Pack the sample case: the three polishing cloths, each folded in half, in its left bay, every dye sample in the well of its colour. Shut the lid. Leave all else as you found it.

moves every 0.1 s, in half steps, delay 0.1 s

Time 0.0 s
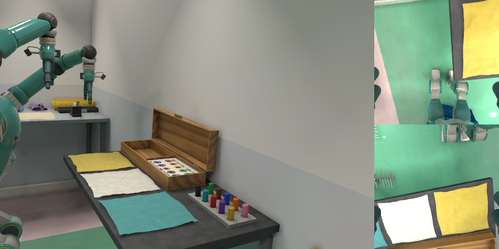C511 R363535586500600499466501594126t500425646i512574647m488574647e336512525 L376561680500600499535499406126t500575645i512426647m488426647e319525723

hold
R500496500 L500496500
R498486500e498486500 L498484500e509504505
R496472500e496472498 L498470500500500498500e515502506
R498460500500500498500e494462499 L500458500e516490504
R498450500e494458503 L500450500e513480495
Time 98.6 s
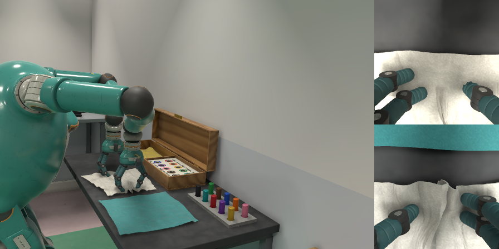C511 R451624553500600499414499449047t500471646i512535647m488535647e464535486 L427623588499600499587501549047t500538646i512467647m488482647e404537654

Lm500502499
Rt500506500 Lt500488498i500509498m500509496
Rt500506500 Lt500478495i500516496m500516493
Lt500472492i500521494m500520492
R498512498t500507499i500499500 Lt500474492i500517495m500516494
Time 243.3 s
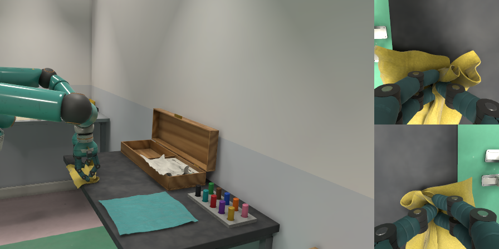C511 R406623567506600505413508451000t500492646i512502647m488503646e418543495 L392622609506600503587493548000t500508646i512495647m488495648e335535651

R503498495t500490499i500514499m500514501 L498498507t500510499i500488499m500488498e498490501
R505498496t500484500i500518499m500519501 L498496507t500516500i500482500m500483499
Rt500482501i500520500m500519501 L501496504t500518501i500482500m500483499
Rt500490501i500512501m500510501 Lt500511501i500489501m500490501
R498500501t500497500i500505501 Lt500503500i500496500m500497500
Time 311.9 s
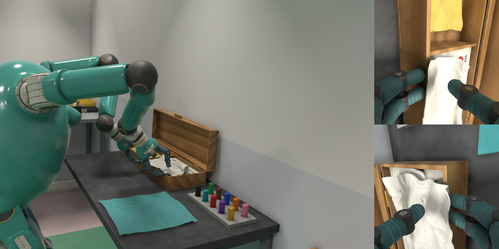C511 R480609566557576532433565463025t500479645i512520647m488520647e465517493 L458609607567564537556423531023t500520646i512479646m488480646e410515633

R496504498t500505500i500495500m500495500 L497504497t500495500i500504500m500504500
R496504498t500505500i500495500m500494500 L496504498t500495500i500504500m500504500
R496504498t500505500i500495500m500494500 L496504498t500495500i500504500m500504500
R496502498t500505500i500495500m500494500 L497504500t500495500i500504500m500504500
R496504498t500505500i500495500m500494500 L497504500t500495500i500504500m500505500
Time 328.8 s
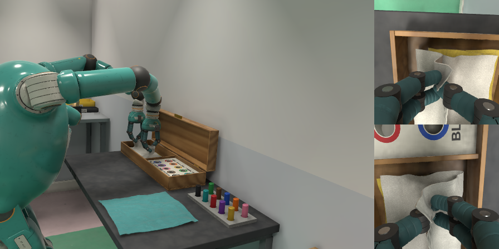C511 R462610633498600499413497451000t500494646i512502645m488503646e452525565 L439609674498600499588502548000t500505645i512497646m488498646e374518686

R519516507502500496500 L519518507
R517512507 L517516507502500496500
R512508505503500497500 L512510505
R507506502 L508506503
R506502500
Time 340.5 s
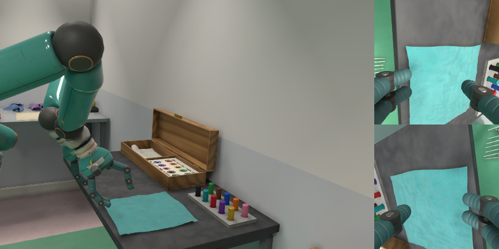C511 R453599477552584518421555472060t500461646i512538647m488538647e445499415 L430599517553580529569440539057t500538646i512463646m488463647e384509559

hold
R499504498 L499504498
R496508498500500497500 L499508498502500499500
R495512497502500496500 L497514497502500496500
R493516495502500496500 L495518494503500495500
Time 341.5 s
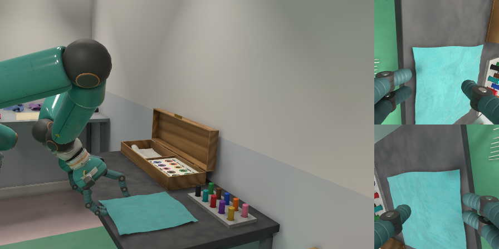C511 R450606475557579520425561474060t500461646i512538647m488538647e449511418 L428607515558575532565433537057t500538646i512463646m488463647e388518554

R492528494502500493500 L496530495505500493500
R493530495502500493500 L496530495503502492500e511526482
R496530498502500493500 L497530497503502492500e510526481
R497528497503502492500 L499530498505500493500e510528484
R497528497503502492500 L500530500505500493500e508530485
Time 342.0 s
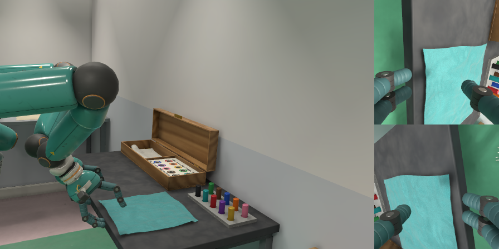C511 R449613474563575522430567476060t500461646i512538647m488538647e451521422 L428614514564569535560427533057t500538646i512463646m488463647e391526549

R499530498502500493500 L499532498503500495500e507532486
R500528500502500493500 L500532500502500496500e505532488
R500532500502500496500 L501534502502500496500e505532488
R501534502502500496500e501526526 L503534500503500495500
R503532503502500496500e492498568 L504530502503500495500
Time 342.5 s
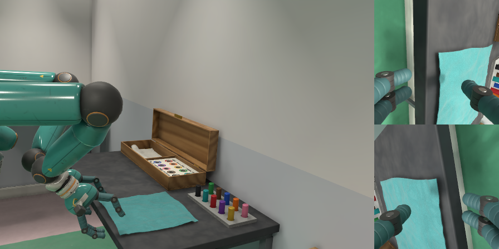C511 R449622473567570523433571477060t500461646i512538647m488538647e452530427 L428623514567565537557424531057t500538646i512463646m488463647e393534545

R501532502502500496500e483480599 L503528503502500496500
R503526503500500494500e478482596 L507522505502500496500
R505520503e478490575 L511514506
R512514505500502497500e489496539 L519508510
R521512509 L526508515
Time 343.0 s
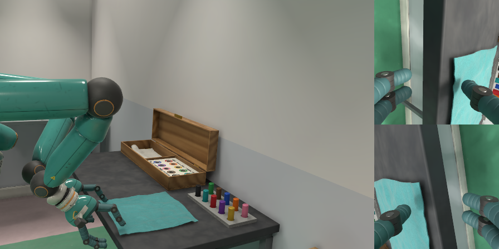C511 R450629474570567524437574478060t500461646i512538647m488538647e448527448 L430629516569562538554421529057t500538646i512463646m488463647e393539544

R520508511500500500500 L526506512
R516508510 L518508508
R510508505 L510508505
R504506502 L503508503
R501504502
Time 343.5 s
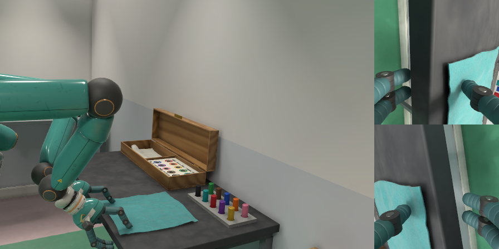C511 R454631476570567524437574479060t500461646i512538647m488538647e448528447 L435631518569562538554421529057t500538646i512463646m488463647e393540546

hold
L500500500
hold
hold
R500502500e497498508 L500502500
R500504500e495498512 L500504500
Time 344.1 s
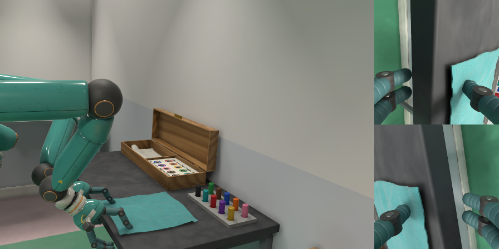C511 R454631476570567524437574478060t500461646i512538647m488538647e448528448 L435631518569562538554421529058t500538646i512463646m488463647e393540546

R500504500e496500511 L500506500
R500506500e498502507 L500506500
hold
hold
Lt500498500
L501504502
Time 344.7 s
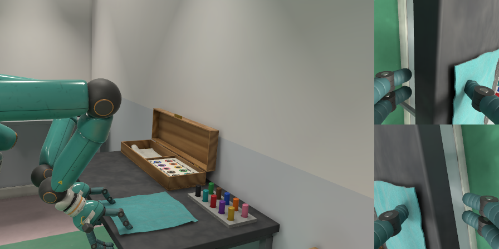C511 R454632477571566524437575479061t500460645i512538647m488538647e447528449 L435632518569561538554421529060t500540645i512463646m488463647e392541545

Lt500497500
R499502498 L500504500
R497502497t500502500 L499504498t500496500
R495502497e498500504 L495504497
R492502494e497500508 L489504494t500495500
R488500492t500504500e496500511 L485502492
R486500491t500505500e496502511 L481502490t500493499
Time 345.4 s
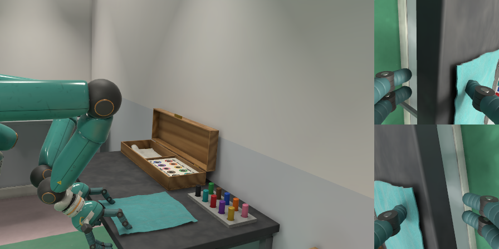C511 R453632476570567524437575478063t500458646i512538647m488538647e447528451 L434632518569561538554421529061t500541646i512463646m488463647e393541545

R484500490e496504511 L480502489
R484500490t500506500e495504510 L480502489t500492499
R484502490e497506508 L481502490t500492499
R484502490t500506499e497506508 L481502490t500492499
R484502490e497508508 L480504489t500492499
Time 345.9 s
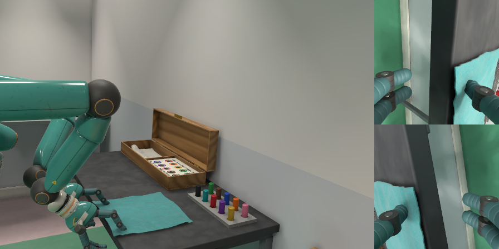C511 R449632474571567524437575479062t500459646i512538647m488538647e446529453 L429632515569561538554421529059t500540646i512463646m488463647e393542543

R484502490e498506507 L480504489
R485502492t500506499e500508506 L481504490t500492499
R488502492e498506504 L482504492
R489502494 L486504493t500491499
L490504495
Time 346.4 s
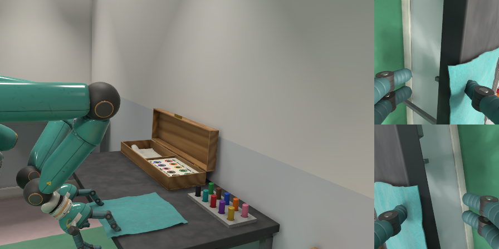C511 R446632472571567524437575479061t500460645i512538647m488538647e445530455 L426632513569561538554421529059t500539645i512463646m488463647e393543542

Rt500506500 L492504497
R497502497 L493504498498500501500t500491499
hold
L496504498t500490499
Rt500503500i500496500m500496500 Lt500495500i500504500m500504500
R499498498t500501500i500488500m500488500 L496498498t500499500i500512500m500512500
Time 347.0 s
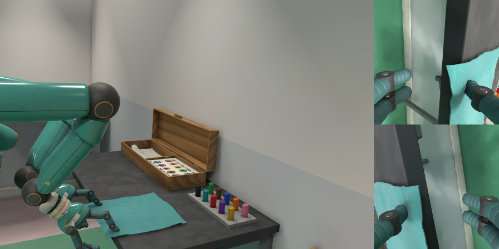C511 R445632472571567524437575479060t500460646i512537647m488537647e445531455 L425632513569561538553421530058t500539646i512464646m488464647e393543542

R499494498t500501500i500488500m500488500 L496494498i500512500m500512500
R503490500i500488500m500487500 L501492502t500499500i500512500m500512500
R507490502t500504499i500498499m500498499e505490488 L505490503t500495499i500501499m500502499
R508492501t500514498i500494498m500494498 L505492503t500485498i500506498m500506498
R506494500t500507500i500495500m500495500 L505492503t500493500i500504500m500504500
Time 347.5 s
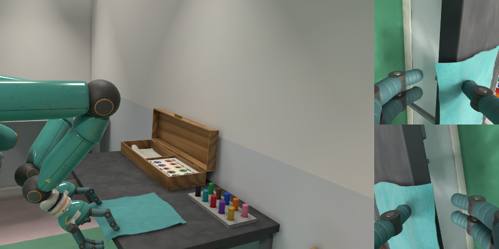C511 R446630471570567524437574479042t500466645i512524646m488524646e446528453 L425630513569562538554421530040t500533645i512476646m488477646e393542543

R507494502t500511501i500496501m500496501 L507492502t500489501i500503501
R507494502t500507501i500500501m500500501 L507492502t500498501i500499501m500500501
R508492501t500511498i500493498m500493498 L507492505t500488497i500508498m500508498
R508492501t500503500i500499500m500499500 L505492503t500497500i500501500m500501500
R507494502t500505499i500496499m500496499 L505494503t500494499i500504499m500504499
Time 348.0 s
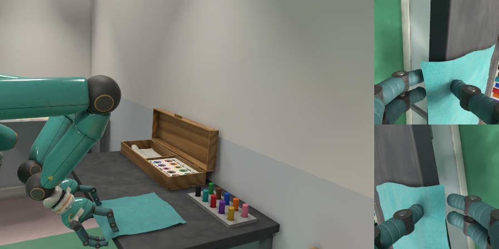C511 R448628472570567524437574478022t500479645i512518646m488517646e446525451 L427628514569561538554421530020t500521644i512483645m488483646e393539544

R507494502t500512496i500491497m500491497 L505494503t500487496i500509497m500510497
R508494501t500500501i500501501m500502501 L505494503t500499500i500501500m500501500
R507494499m500504501 L505494503t500504502i500496502m500495502e500488497
R503496500i500506502m500506502 L504496502
hold
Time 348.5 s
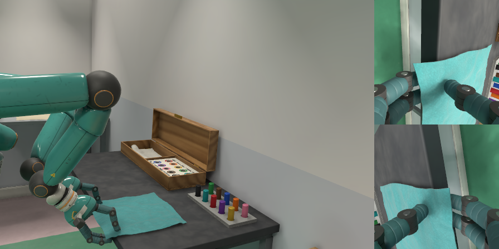C511 R450626472570567524437574479021t500480646i512518647m488518646e446523450 L429626515569561538554421530020t500520645i512482646m488482647e393537544

Lm500498500
Li500499500
Rt500505500i500495500m500496500 Lt500496500i500505500m500505500
R500498500t500506500m500495500e503502492 L497496500t500495500
R500494500t500506500i500495500m500495500e507500486 L494494500t500495500i500506500m500505500
R497494500t500506500i500495500m500495500e505500488 L493494498t500495500i500506500m500506500
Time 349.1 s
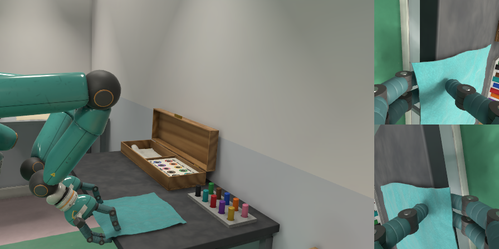C511 R450626472570567524437574478015t500484646i512516647m488516647e447523449 L428625515569562538554421530015t500517645i512485647m488485647e393537545

R496496498t500506500i500495500m500495500e502500493 L495496497t500495500i500506500m500506500
R496496498t500506500i500495500m500495500e500500497 L495496497t500495500i500506500m500506500
R496498498t500506500i500494500m500494500 L495500497t500495500i500506500m500506500
R496500498t500506500i500494500m500494500 L495500497t500495500i500506500m500506500
R496500498t500506500i500494500m500494500 Lt500495500i500506500m500506500
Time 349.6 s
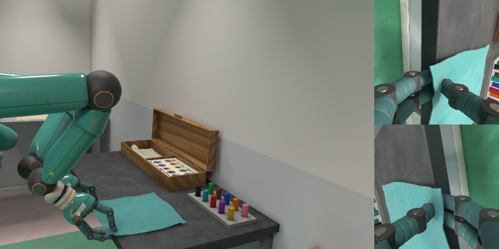C511 R449625472570567524437574479000t500493646i512508647m488508647e447523448 L427625514569562538554421530000t500510646i512493647m488493647e393536544

Rt500506499i500494499m500494499 L496502498t500495500i500506500m500506500
R496502498t500503499i500493499m500492499 L496502498t500494499i500505499m500506499
R496502498t500513494i500490496m500489496 L496502498t500492497i500507497m500507497
Rt500522488i500483492m500482491 Lt500482491i500515493m500515493
Rt500530482i500478488m500478487 Lt500473484i500522488m500521488
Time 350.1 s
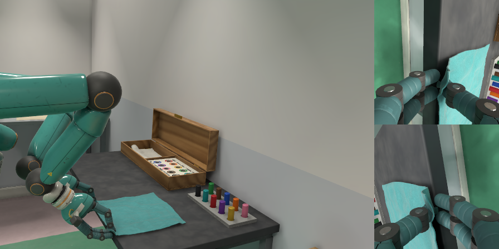C511 R448625472570567524437574479000t500494647i512505648m488505648e447524448 L426625513569561538554421530000t500509647i512496648m488496648e393537544

L498502501t500472483i500523487m500523487
Rt500527483i500479488
hold
Lm500521488
R500500497
hold
R502496499 L500496503
R504490499498500501500e506490479 L501492504500500503500
R508482501498500504500e508480464 L504484505498500504500
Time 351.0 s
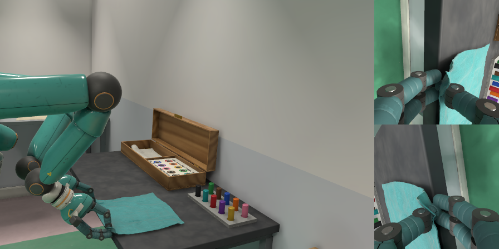C511 R448624472570567524437574478000t500497646i512504647m488505647e448523447 L426624513569562538554421530000t500507646i512497648m488497647e393536544

R511476501498500504500e507472459 L508476506497498505500
R511468501500498506500e505466454 L509468508497498508500
R511464504498498507500e505462445 L511464509497500508500
R514462504497498508500e503462436 L509464511497500508500
R515460505497496508500e500462433 L512460511495500510500
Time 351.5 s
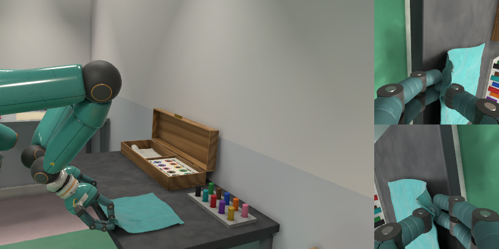C511 R450617473566571524433570476000t500497646i512504647m488505647e449514434 L428617514565567536559426532000t500507646i512497648m488497647e391527549

R515460502497496508500e496464435 L514460509495500510500
R515462502497496508500e495466436 L512462511495498510500
R517460507496496511500e490468437 L512460511495498510500
R515462505496496511500e490472440 L512464511494500511500
R515466505497496508500e491476450 L512468511495500510500
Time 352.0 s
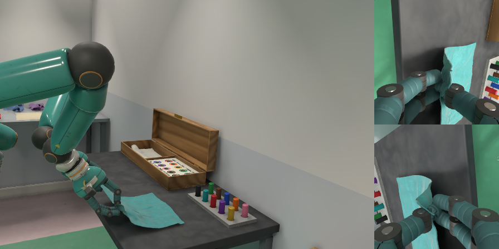C511 R453607474558578524428563471000t500497646i512504647m488505647e447506418 L431607516559574532565433536000t500507646i512497647m488498647e387516555

R511472504498496507500e490482464 L511472509497500508500
R510478505498496504500e494488471 L507478508498500507500
R507486502498498504500e496496477 L502486506498498504500
hold
R503496497
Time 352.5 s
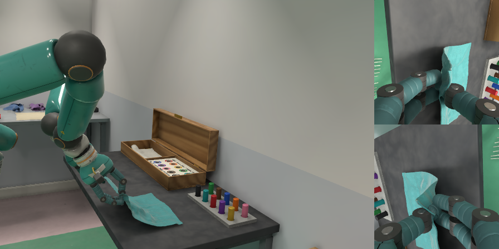C511 R455601476554581524426559467000t500497646i512504647m488505647e446503412 L433601517554578530569438538000t500507646i512497647m488498647e385511558

hold
hold
hold
R506494500 L507494505500500503500
R513486502500500500500e499502480 L511486506
R519474507498498501500e495498473 L516474510498500501500
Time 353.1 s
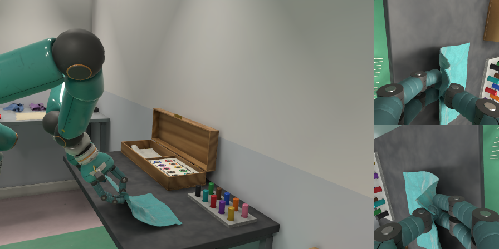C511 R456600476553581524426558467000t500497646i512504647m488505647e446503410 L434600517553579529569439538000t500507646i512498647m488498647e384511558

R523466509498496501500 L520466511497500503500
R527452513500496503500 L526452517498500504500
R530448516498496504500 L528448520500500506500
R529444518498494504500 L528444520497498505500
R524444519e479466491 L526444520497498505500e478466511
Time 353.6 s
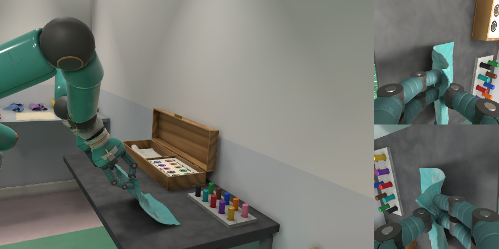C511 R462588480550583525426555463000t500497646i512504647m488505647e442497405 L440588521550582528572443540000t500507646i512498647m488498647e380504562

R520442520500496503500e480466496 L520444520497500505500e477464510
R517442520498494504500e480470496 L514442519497500505500e476470513
R510444518498494504500e482472494 L511444519497500505500
R506442516498498504500 L507442518498500504500
R503438519498500504500 L504438520498500504500
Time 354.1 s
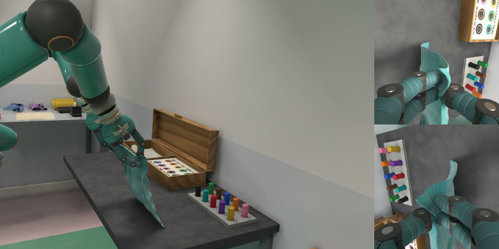C511 R466573485546585525425552459000t500497646i512504647m488504647e437489404 L444573526546585525574447541000t500507646i512498647m488498647e373496565

R500436521497500505500 L500438521497500505500
R498434525497498505500 L498436525497500505500
R495436528497498505500 L497436530500500506500
R494444529497500505500e486474523 L495442531498500504500
R492452531 L494452532497498505500
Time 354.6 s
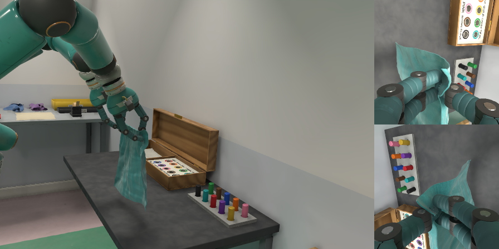C511 R465556492541588523423547457000t500497646i512504647m488504647e433482407 L443556533542588523577452542000t500507646i512498647m488498647e366490570

R489464533497500503500 L490464535e472486516
R487472537498500504500 L487472537498500504500
R483482541498500504500 L482482540
R478490545 L477492547498500504500
R472488551498500501500 L474488552
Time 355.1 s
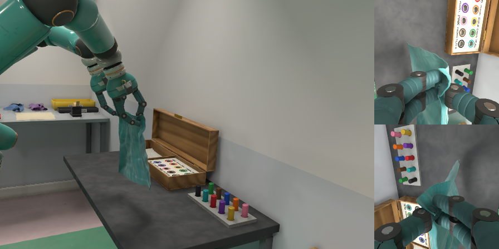C511 R461549502539590521422544457000t500497646i512504647m488504647e432479418 L439549543539590521578456543000t500507646i512498647m488498647e357488576

R469488553 L471488555500500503500
R470492550500500503500 L470492550
R473496542500500503500 L474496544
R481500530498500501500 L482498531498500501500
R487500522 L489500520
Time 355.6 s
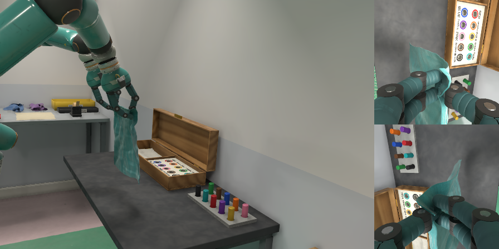C511 R454547514537590520421543456000t500497646i512504647m488504647e430477430 L432547555538590520579457544000t500507646i512498647m488498647e347490584

L494500511
hold
hold
hold
R500500500
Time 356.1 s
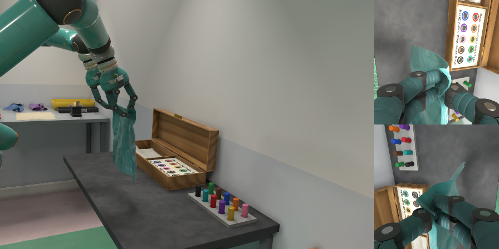C511 R453547516537591520421543456000t500497646i512504647m488504647e430477431 L431547557537590520579457544000t500507646i512498647m488498647e346490585

hold
hold
hold
B502502500
B506505500
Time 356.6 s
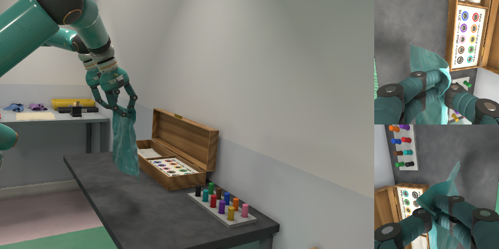C511 R453547516537590521421543456000t500497646i512504647m488504647e430477432 L431547557538590520579457544000t500507646i512498647m488498647e346490585

B512510500
B518516500
B523521500
B528525500
B533529500
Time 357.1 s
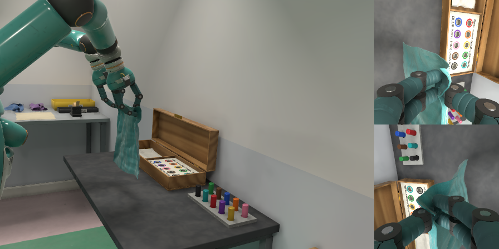C511 R458547529537590521421543456000t500497646i512504647m488504647e434477444 L435547570538590520579457544000t500507646i512498647m488498647e351490598

B537532499
B539534499
B541536500
B542537500
B541536500
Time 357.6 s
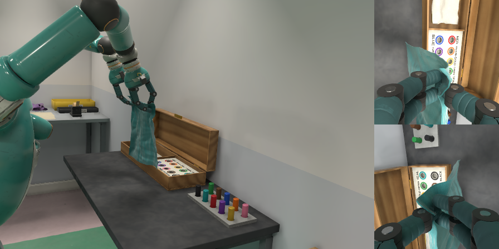C511 R467547555537590520421543456000t500497646i512504647m488504647e444477471 L445547597538590520579457544000t500507646i512498647m488498647e361490625

B540535500
B538533500
B535531499
B531528499
B527524500
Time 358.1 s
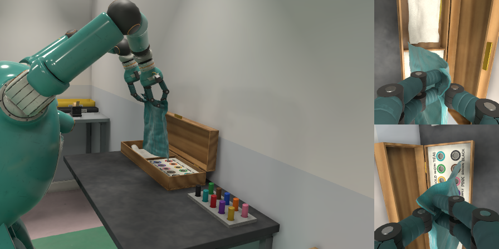C511 R477548581537591520421542456000t500497646i512504647m488504647e453477496 L454548622538591520579458543000t500507646i512498647m488498647e370490650

B522519500
B516514500
B510509500
hold
hold
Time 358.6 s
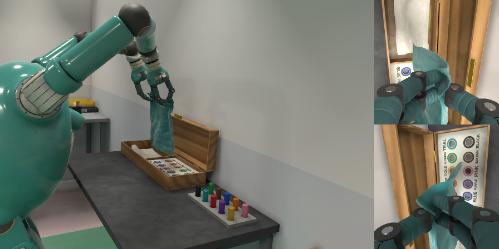C511 R480548591537591520421542456000t500497646i512504647m488504647e456477506 L458548632537591520579458544000t500507646i512498647m488498647e373490660

hold
hold
hold
hold
hold
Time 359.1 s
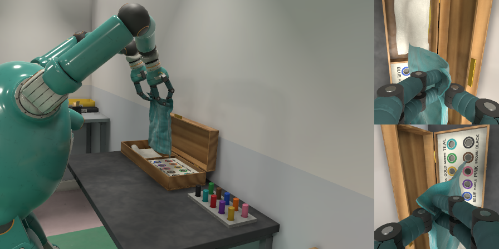C511 R480548590537591520421542456000t500497646i512504647m488504647e456477505 L458548631538590520579457543000t500507646i512498647m488498647e373490659

hold
hold
hold
hold
hold
